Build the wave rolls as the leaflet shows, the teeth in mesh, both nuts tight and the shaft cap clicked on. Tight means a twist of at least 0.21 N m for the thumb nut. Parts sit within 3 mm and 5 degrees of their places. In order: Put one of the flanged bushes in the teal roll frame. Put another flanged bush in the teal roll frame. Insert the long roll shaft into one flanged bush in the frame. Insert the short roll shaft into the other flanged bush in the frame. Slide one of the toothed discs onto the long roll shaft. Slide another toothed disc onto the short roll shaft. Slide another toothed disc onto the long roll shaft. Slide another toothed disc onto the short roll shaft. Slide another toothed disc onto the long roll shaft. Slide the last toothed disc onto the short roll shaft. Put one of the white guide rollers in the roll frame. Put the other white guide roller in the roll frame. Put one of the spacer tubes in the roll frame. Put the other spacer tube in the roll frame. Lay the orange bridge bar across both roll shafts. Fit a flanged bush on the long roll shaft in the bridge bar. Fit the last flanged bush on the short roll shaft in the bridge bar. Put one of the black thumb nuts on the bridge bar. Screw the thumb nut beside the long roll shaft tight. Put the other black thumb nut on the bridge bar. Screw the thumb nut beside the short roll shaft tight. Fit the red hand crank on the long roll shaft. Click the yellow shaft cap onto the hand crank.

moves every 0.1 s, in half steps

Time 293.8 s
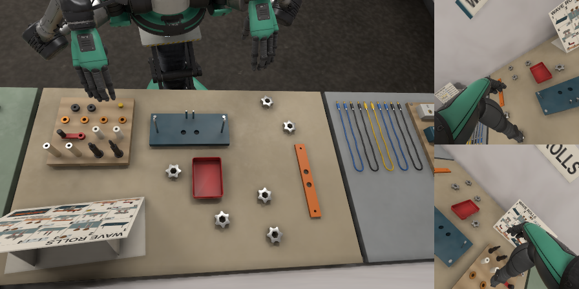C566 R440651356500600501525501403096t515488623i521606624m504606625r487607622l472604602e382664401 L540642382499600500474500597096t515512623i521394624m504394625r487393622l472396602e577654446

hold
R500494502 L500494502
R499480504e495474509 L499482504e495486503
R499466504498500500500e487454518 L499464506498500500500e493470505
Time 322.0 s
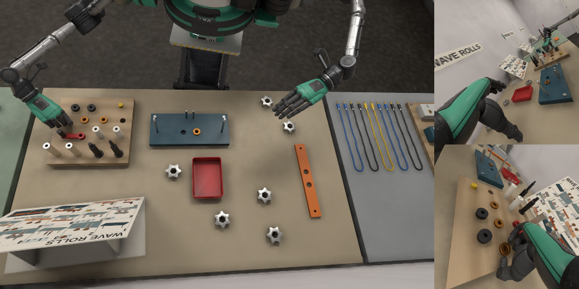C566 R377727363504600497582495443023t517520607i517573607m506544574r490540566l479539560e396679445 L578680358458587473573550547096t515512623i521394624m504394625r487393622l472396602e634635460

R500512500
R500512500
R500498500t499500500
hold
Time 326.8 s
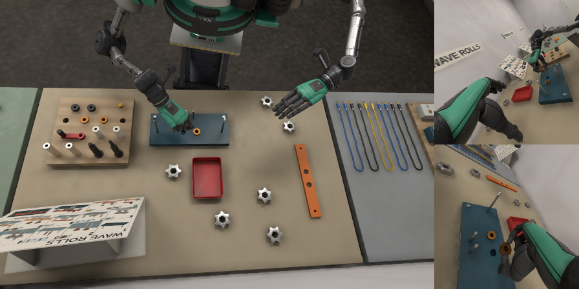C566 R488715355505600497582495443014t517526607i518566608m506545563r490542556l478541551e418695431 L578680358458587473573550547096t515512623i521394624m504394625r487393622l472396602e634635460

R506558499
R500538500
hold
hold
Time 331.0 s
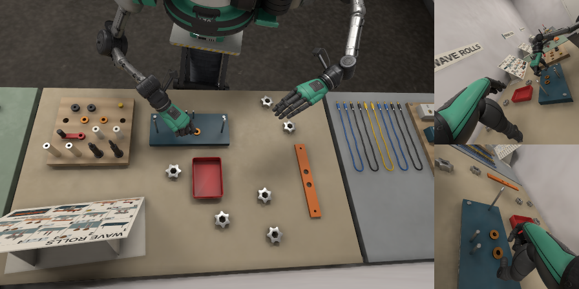C566 R489719355505600498582495443022t516521607i517573608m506544574r490540566l479540559e419696432 L578680358458587473573550547096t515512623i521394624m504394625r487393622l472396602e634635460

Rt502490513i498513514
Rt502478517i498525516
Rt500471512i500528509
Rt500477503i501517501l500499501
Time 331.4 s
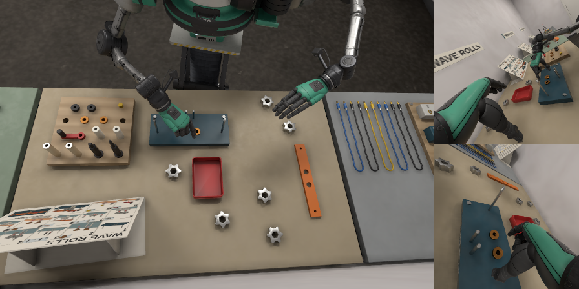C566 R489719355505600498582495443063t518495625i515602625m506544574r490540566l478540559e419696432 L578680358458587473573550547096t515512623i521394624m504394625r487393622l472396602e634635460

Rt497488499i500507499
hold
hold
Ri500501500
R500496500t500502501i500493502
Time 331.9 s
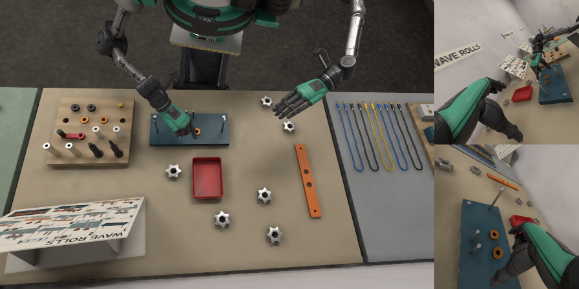C566 R489719355505600498582495443072t515488623i515606624m506544574r490540566l478539560e419696432 L578680358458587473573550547096t515512623i521394624m504394625r487393622l472396602e634635460

R498480500t500508501i500489501
R496460499t500512501i500488501
R488438495t500513501i500492500e498492476
R477424491504498499500i500491500e496486468
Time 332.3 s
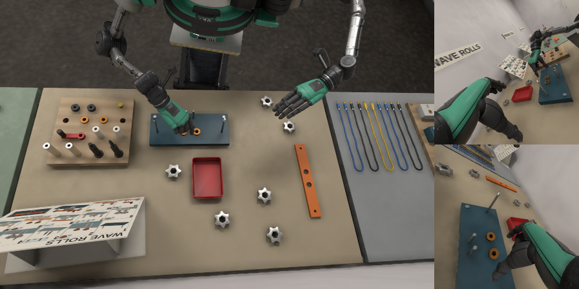C566 R488711354505600498582494443054t515499626i515592626m506544574r490540566l478539560e418695429 L578680358458587473573550547096t515512623i521394624m504394625r487393622l472396602e634635460

R461416485506496499500i500489500
R445416476508496498500t500503498
R431426470508494498500t500507499i500490499
R419436464509494496500t500510500i500496500
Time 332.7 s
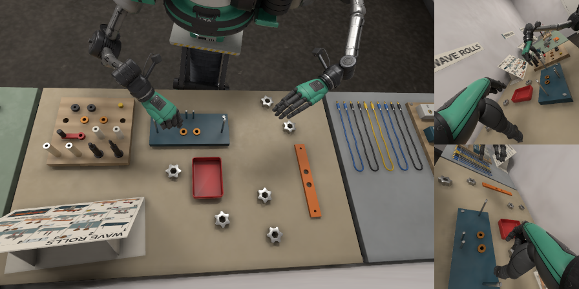C566 R478695350507600503583496445040t515506624i515580626m506544574r490540566l478539560e415689421 L578680358458586473573550547096t515512623i521394624m504394625r487393622l472396602e634635460

R410450462511492495500t500511500i500495500
R406462459512492497500t500511500i500496500
R403474458512492497500t500502499i501494499r500500499l501500499
R401482456512494497500t500499500i500498500r499500500l501500500
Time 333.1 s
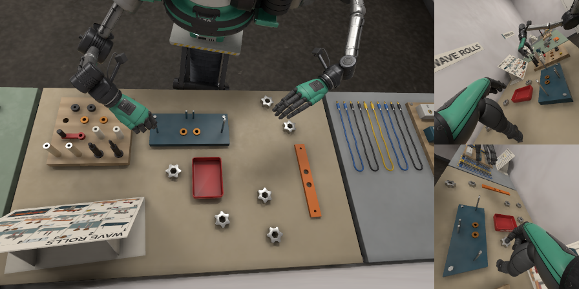C566 R459686342510599511586497450025t515518624i515574625m506544574r490540566l478539560e411681414 L578680358458586473573550547096t515512623i521394624m504394625r487393622l472396602e634635460

R401492456512494497500t500502500r499500500
R403498456512494497500t500507499i500494499m500500499r500500499l500501500
R414510461510494498500t500502500i500499500m500500501r501500500
R428518468508494498500t500503500i500497500m500500501e490460476
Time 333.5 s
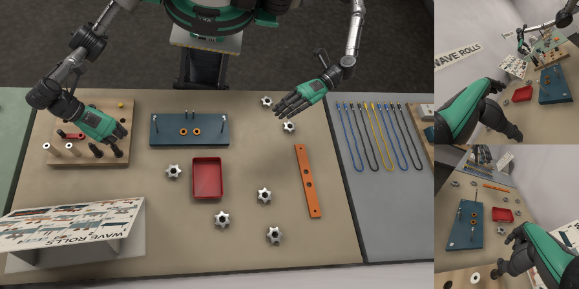C566 R439686334512597520588498453021t515521624i515570625m506544573r490540565l479539559e409673408 L578680358458587473573550547096t515512623i521394624m504394625r487393622l472396602e634635460

R452524479506496501500t500499501i500503501m500500501r500500501e490470486
R470522487l500499500
R488516495
hold
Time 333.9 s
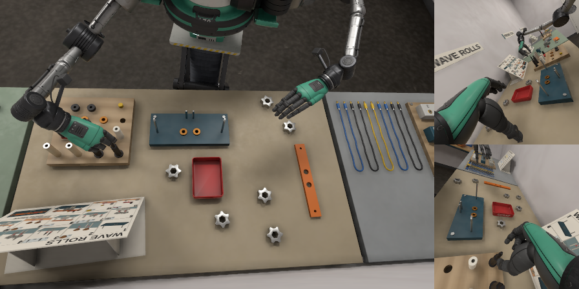C566 R432690331512597523589500455023t515520625i515573626m506543574r490540566l478539559e408669406 L578680358458587473573550547096t515512623i521394624m504394625r487393622l472396602e634635460

R500500500
hold
hold
R500516500
R501534498
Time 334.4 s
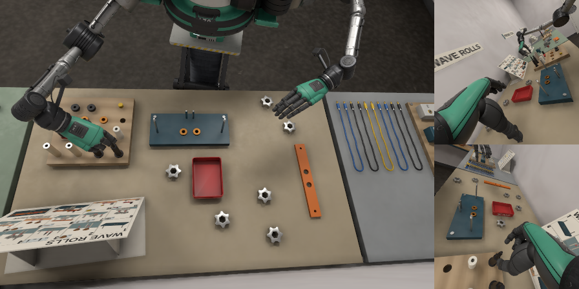C566 R431691330512597523589500455023t515520625i515573626m506543574r490540566l478539559e408669406 L578680358458587473573550547096t515512623i521394624m504394625r487393622l472396602e634635460

R501548498
R501554498
R502556500500502500500
R502554500
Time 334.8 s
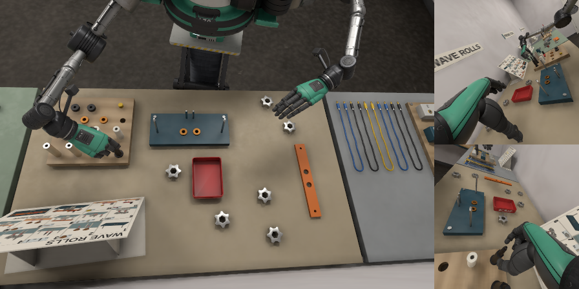C566 R432702330512597523589500455023t515520625i515573626m506543574r490540566l478539559e409673407 L578680358458587473573550547096t515512623i521394624m504394625r487393622l472396602e634635460

R500544500
R500534500
R500518500
hold
